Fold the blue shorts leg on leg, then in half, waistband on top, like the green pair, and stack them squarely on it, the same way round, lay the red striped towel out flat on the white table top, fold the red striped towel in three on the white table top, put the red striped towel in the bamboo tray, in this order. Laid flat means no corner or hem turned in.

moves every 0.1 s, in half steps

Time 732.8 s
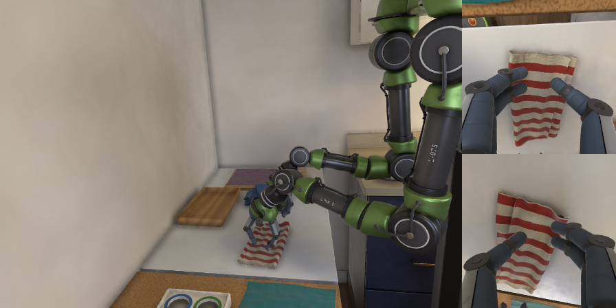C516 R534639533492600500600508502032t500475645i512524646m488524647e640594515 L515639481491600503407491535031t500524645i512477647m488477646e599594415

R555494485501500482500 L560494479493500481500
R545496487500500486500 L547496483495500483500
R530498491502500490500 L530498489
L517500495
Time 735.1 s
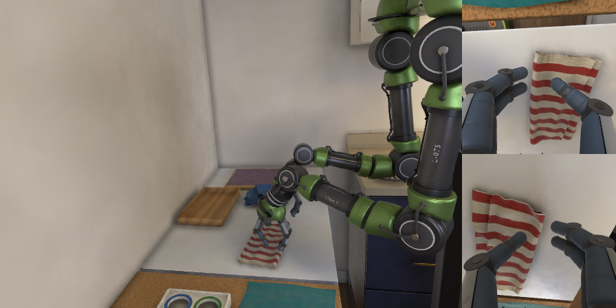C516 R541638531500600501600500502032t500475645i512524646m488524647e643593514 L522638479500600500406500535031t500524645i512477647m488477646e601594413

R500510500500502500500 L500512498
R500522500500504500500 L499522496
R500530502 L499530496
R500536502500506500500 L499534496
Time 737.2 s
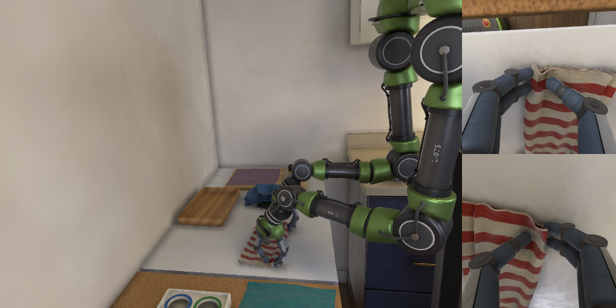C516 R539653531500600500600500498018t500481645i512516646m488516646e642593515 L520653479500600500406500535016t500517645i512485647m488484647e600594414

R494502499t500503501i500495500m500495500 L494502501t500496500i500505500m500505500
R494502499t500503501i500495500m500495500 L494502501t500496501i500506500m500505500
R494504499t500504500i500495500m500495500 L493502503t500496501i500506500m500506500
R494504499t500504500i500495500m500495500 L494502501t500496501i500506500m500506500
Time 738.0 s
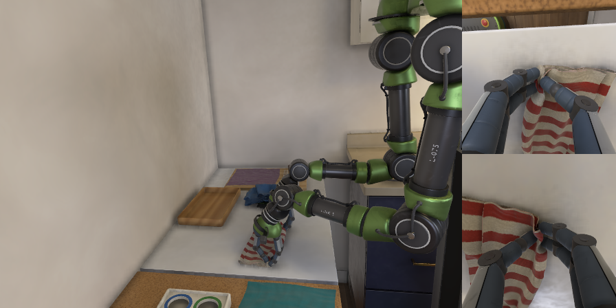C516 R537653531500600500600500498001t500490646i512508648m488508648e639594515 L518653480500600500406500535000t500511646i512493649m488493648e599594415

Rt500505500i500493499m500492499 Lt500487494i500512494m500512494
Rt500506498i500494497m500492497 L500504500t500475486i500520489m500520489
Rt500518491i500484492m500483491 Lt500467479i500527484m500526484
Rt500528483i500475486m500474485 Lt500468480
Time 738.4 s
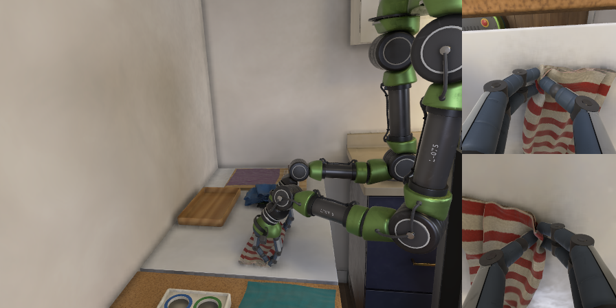C516 R537653531500600500600500498000t500491646i512506647m488507648e639594515 L518653480500600500406500535000t500509645i512493648m488495647e598594415

Rt500531480i500473485m500471484 Lm500525485
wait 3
R502494500 L500496498
R500486500 L498488500
R498474502500502502500 L496478499
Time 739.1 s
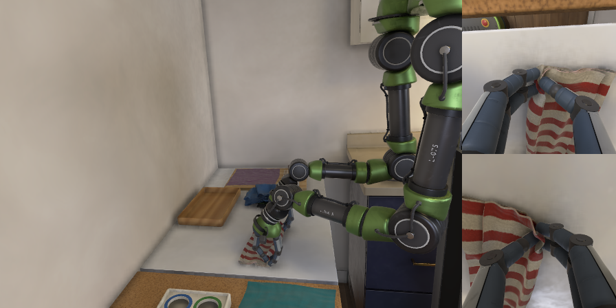C516 R537653531500600500600500498000t500493644i512504647m488505647e639594515 L518653480500600500406500535000t500509645i512493648m488496647e598594415

R496464501 L494468501500500502500
R493452503501500504500 L493456503
R489446504 L491448505501500504500
R481438507503498507500 L485442506503500505500
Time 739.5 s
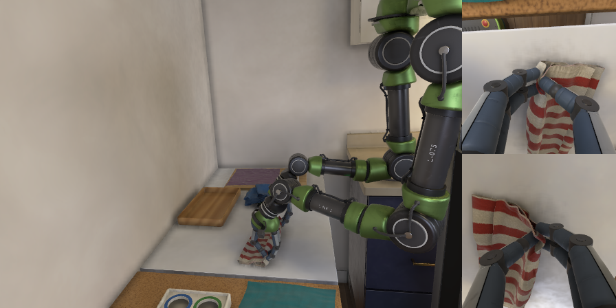C516 R535647532499600501600501497000t500493644i512504647m488505647e639594515 L517647480499600500406499535000t500509645i512493648m488496647e598594416

R470432509503498507500 L479438507503498507500
R459426514503496509500 L468432509503496509500
R451422516505496509500 L462428512503496509500
R444422519504494511500 L457426513502496511500
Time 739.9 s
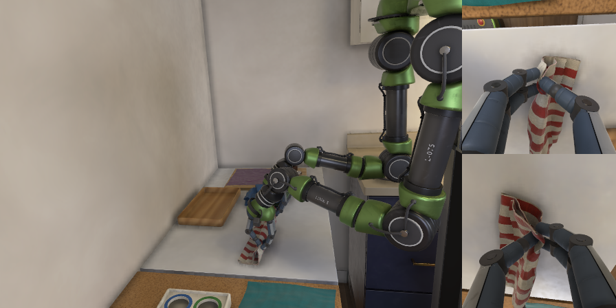C516 R530636534495600502600505499000t500493644i512504647m488505647e634594516 L512637482495600502406495534000t500509645i512493648m488496647e596594418

R442424519504494511500t500528482 L455426515502496511500
R440424521502494511500 L453426515502494511500
R440426523502492511500 L453426517504492511500
R437428526503492509500 L452428519505492509500
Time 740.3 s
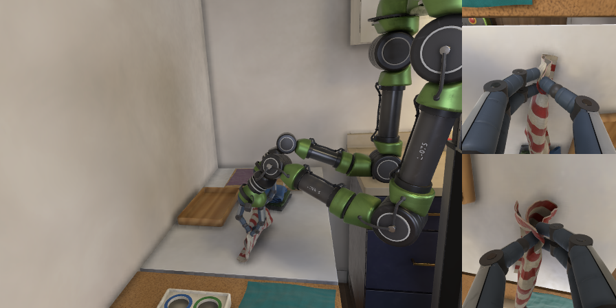C516 R521626537490599503599510502000t500493644i512504647m488505647e625595518 L506627484490599503406490531000t500509645i512493648m488496647e591593422

R437430526503490509500 L452428521503492509500
R435432528503490509500 L452428523502492511500
R435432528502490511500 L451430525502490511500
R432432530502492511500 L451432525502490511500
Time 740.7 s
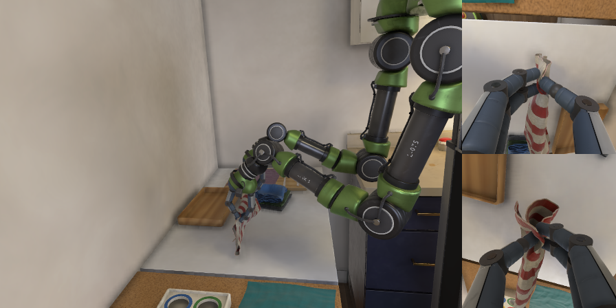C516 R510614542484599504599515508000t500493644i512504647m488505647e614594521 L497615488485599504405484526000t500509645i512493648m488496647e584591427

R433432528502492511500 L449432524502490511500
R433432528503492509500 L449432524503490509500
R433432528503490509500 L449432524503490509500
R433432526503490509500 L450430522503490509500
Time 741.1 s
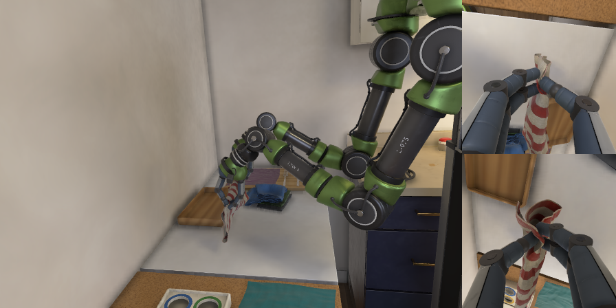C516 R499604546479598504597520512000t500493644i512504647m488505647e602591525 L489605492480598504404479521000t500509645i512493648m488496647e577587433

R433432526503490509500 L450430522503490509500
R433430524501490508500 L450430520501490508500
R433430524501492508500 L450428522501492508500
R433430524501492508500 L450430522501492508500
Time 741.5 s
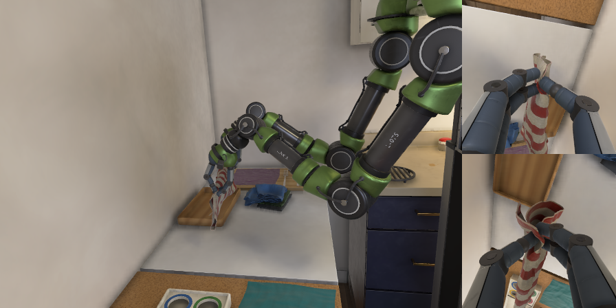C516 R489595550476597504596523517000t500493644i512504647m488505647e591586529 L481596495476597504404475516000t500509645i512493648m488496647e570583439

R433432524503492509500 L450430522501492508500
R433432526503490509500 L450432522501490508500
R431434525501490508500 L448432522501490508500
R429436525501490508500 L446436524503490509500
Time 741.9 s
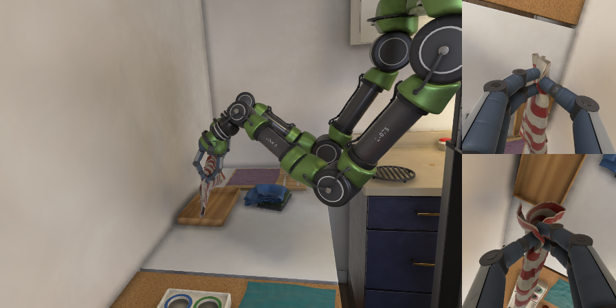C516 R477583554471596503594527522000t500493644i512504647m488505647e580580533 L472584499471596503405471511000t500509645i512493648m488496647e563576446

R429440525501490508500 L446438524503490507500
R429446525501490506500 L446442524501490506500
R431450523501492506500 L446448522501492506500
R438456522501492506500 L450454520501492506500
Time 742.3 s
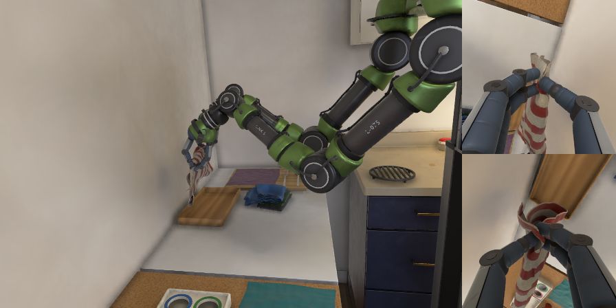C516 R466575559468595502591530527000t500493644i512504647m488505647e570572538 L463575503468595502405468506000t500509645i512493648m488496647e556569451

R444460519501494506500 L454460519501492506500
R453466517501494506500 L461466516501494506500
R459472514 L467470515501494506500
R468478511501496504500 L474476512
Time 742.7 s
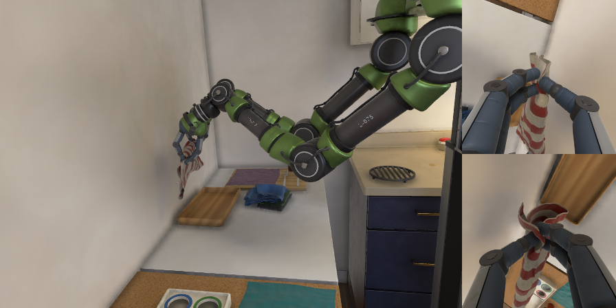C516 R457570562465594501590533530000t500493644i512504647m488505647e563566541 L456570506465594501406465503000t500509645i512493648m488496647e551563455

R475482506 L481482507
L489488504500498502500
R492492501
hold
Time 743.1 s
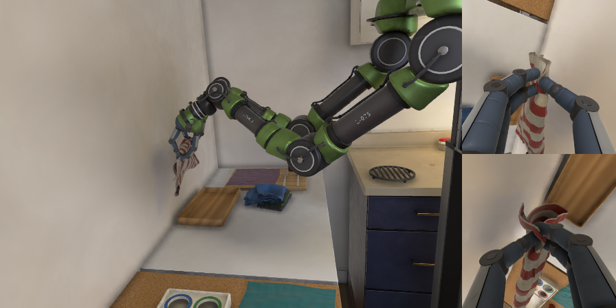C516 R454568563464593501589534531000t500493644i512504647m488505647e561563542 L453568508464593501407464501000t500509645i512493648m488496647e549560457

hold
L501498496
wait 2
R503498496
R503498494
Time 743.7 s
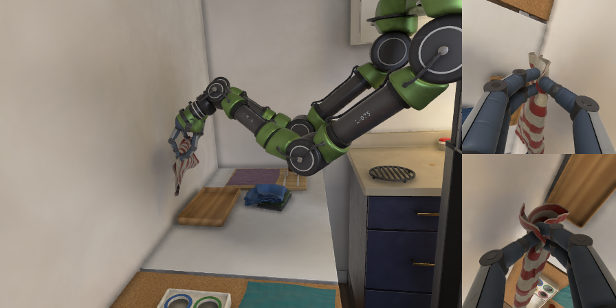C516 R453568563464593501589534531000t500493644i512504647m488505647e561563542 L453568508464593500407464501000t500509645i512493648m488496647e549560457

L503498496
hold
hold
R503496496 B500500499
B500496490
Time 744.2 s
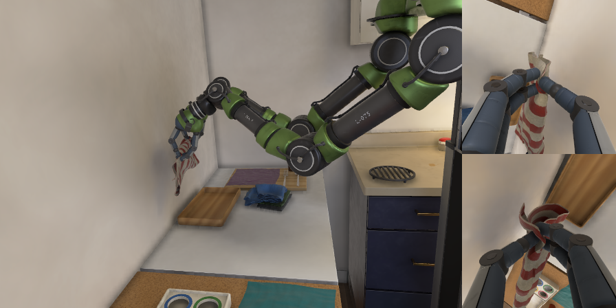C516 R454568563464593501589534531000t500493644i512504647m488505647e561563542 L453568508464593501407464501000t500509645i512493648m488496647e549560457

L503498496 B499490473
B498483455
B497479443
B497478440
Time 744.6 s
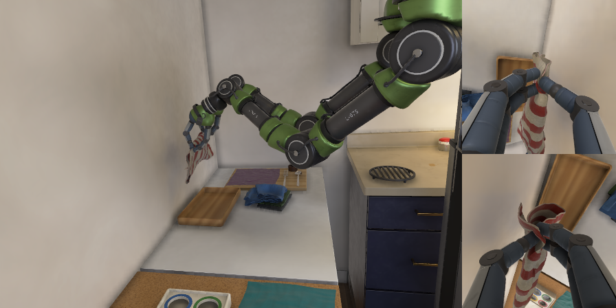C516 R468568588465593506592533521000t500493644i512504647m488505647e573563555 L461568533464593505407464512000t500509645i512493648m488496647e552560472

B497480445
B498484458
B499491476
hold
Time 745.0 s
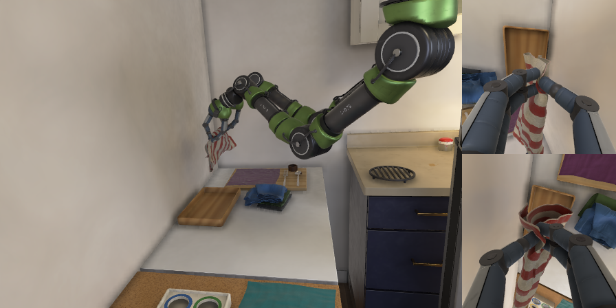C516 R490568617465593509594534509000t500493644i512504647m488505647e588563569 L476567563465593509410464524000t500509645i512493648m488496647e556560489

hold
hold
R504500501
hold
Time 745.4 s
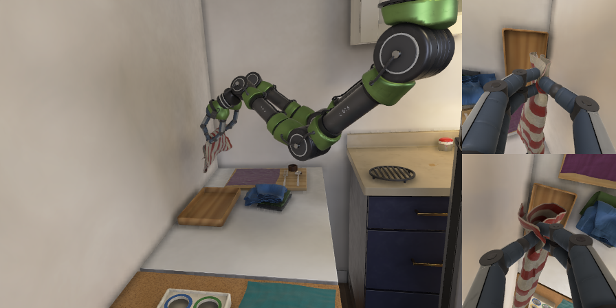C516 R488568614466593510594533509000t500493644i512504647m488505647e588563569 L475568561465593509410464523000t500509645i512493648m488496647e556560489

L508496503500500500500
hold
hold
hold
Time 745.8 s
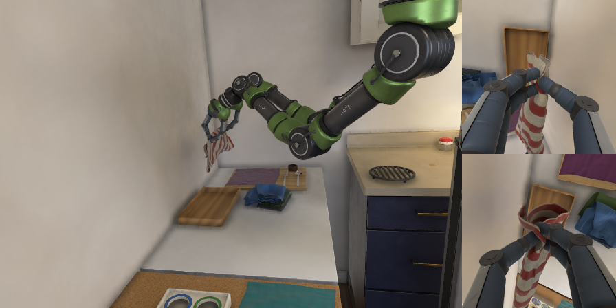C516 R489568615466593509594534509000t500493644i512504647m488505647e588563569 L475567562465593509410464523000t500509645i512493648m488496647e556560489

hold
hold
hold
hold
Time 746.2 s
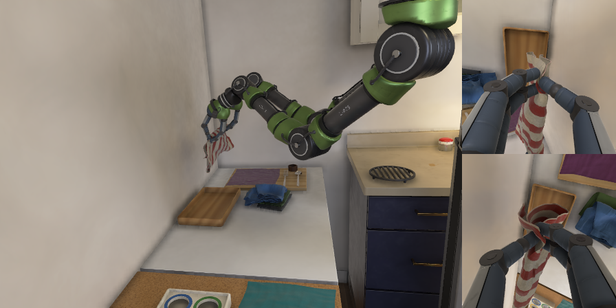C516 R489568615466593510594534509000t500493644i512504647m488505647e588563569 L475567562465593509410464523000t500509645i512493648m488496647e556560489

R503500496 L501500496
R501508496e498506502 L501508496e496506501
R501520496e498518502 L501520494e496520501
R501534496e496534501 L501536496e498536502
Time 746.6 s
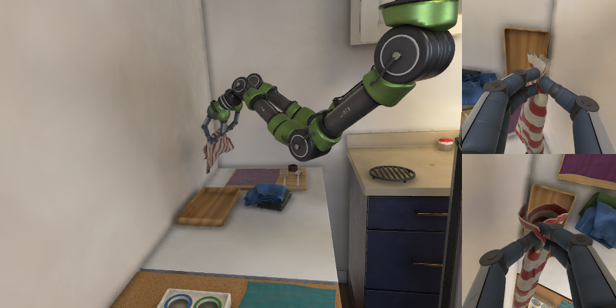C516 R489569615466593510594534509000t500493644i512504647m488505647e588564569 L475569562465593509410464523000t500509645i512493648m488496647e556561489

R501548496e498548502 L501550496e498548502
R501562496e500556500 L500564498e498556500
R501566496e500558500 L500566498e498558498
R503564496e500558500 L503562496e498558500
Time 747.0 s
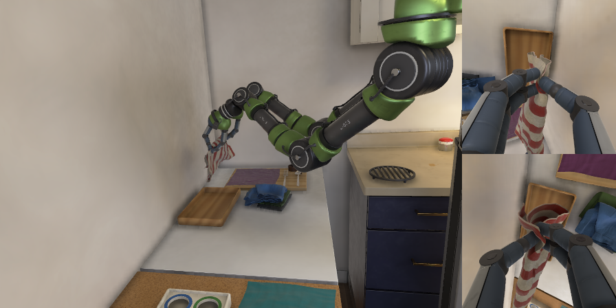C516 R489579615466593509594534509000t500493644i512504647m488505647e588572568 L475579562465593509410464523000t500509645i512493648m488496647e556569489

R503562496e500558500 L503560496e498558500
R503556496e498556502 L503556496e498556502
R502556498e498554502 L501556496e498556502
R500554498e498554502 L501556496e498554502
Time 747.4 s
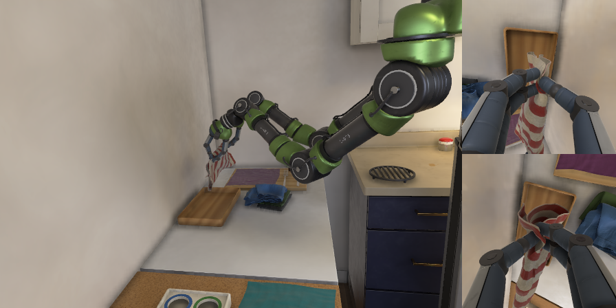C516 R489589615466593510594534509000t500493644i512504647m488505647e588582568 L475588562465593509410464523000t500509645i512493648m488496647e557579489

R500554498e496552501 L501554496e496554501
R501554496e496554501 L501554496e498554502
R501554496e498554502 L501554496e498554502
R503552496e498554502 L502554498e498554502
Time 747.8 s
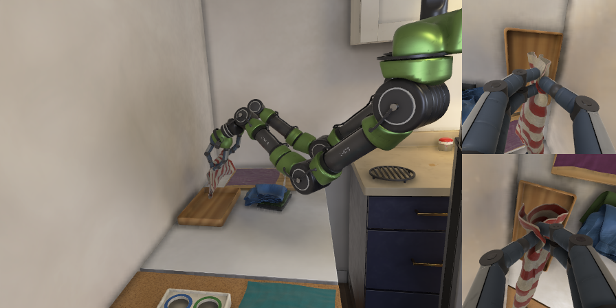C516 R489598615466593510594534509000t500493644i512504647m488505647e588590568 L475597561465593509410464523000t500509645i512493648m488496647e556588489

R503554496e498554502 L502554498e498554502
R502556498e498554502 L502556498e498554502
R500556498e498554502 L501556496e498554502
R500554498e498554502 L501554496e498554502
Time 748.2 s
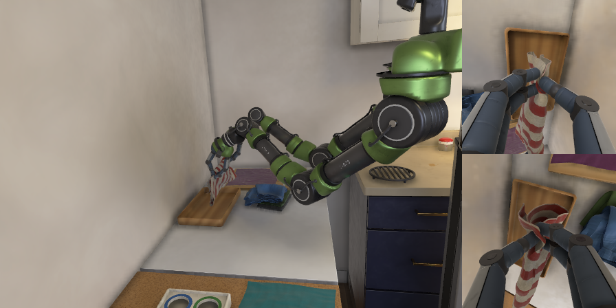C516 R489607615466593509594534509000t500493644i512504647m488505647e588599568 L475606562465593509410464523000t500509645i512493648m488496647e556596489

R501548496e495552503 L501550496e495552503
R501538496e493546503 L501538496e495546505
Re493530503 L500524498e495530505
hold
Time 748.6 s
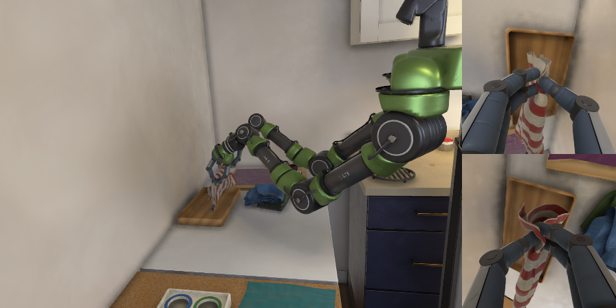C516 R489612615466593509594534509000t500493644i512504647m488505647e588607569 L475612562465593509410464523000t500509645i512493648m488496647e556604489

R502502498
L503500496
hold
hold
hold
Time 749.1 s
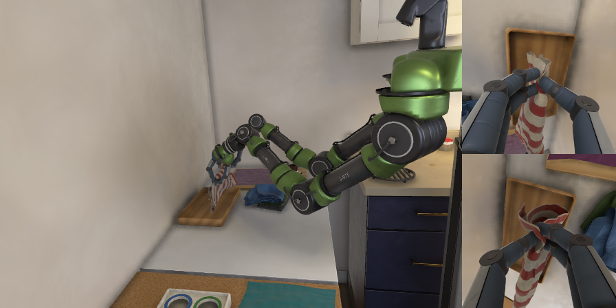C516 R489613615466593510594534509000t500493644i512504647m488505647e588608569 L475612562465593509410464523000t500509645i512493648m488496647e556605489

hold
R496498497 L498500498
R492498499 L494500499
R486498500502500502500 L486500500502500502500
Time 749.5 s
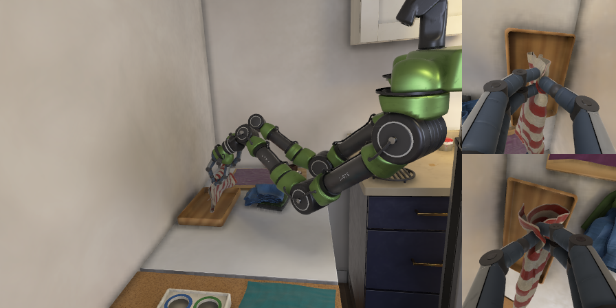C516 R488613615465593510594534509000t500493644i512504647m488505647e588607569 L475612562465593509410464523000t500509645i512493648m488496647e556605489

R482500501501500504500 L480500501501500504500
R475502502 L475502502
R471502503501500506500 L471502503501500504500
R465502504501500506500 L465502506501500506500
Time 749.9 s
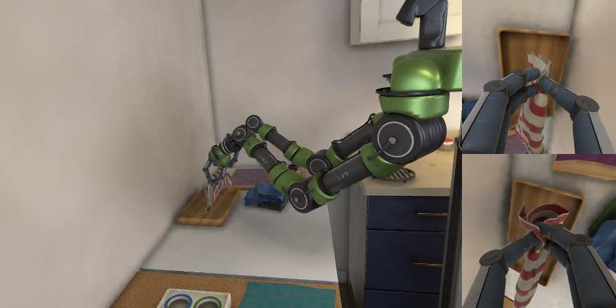C516 R484613616463593510593536509000t500493644i512504647m488505647e586606569 L471613563463593510410462523000t500509645i512493648m488496647e555603490

R461502506503500509500 L458504507503500507500
R456504507 L456504507503500509500
R454506507503500509500 L454506507503500509500
R454504507503500509500 L454506507503500509500
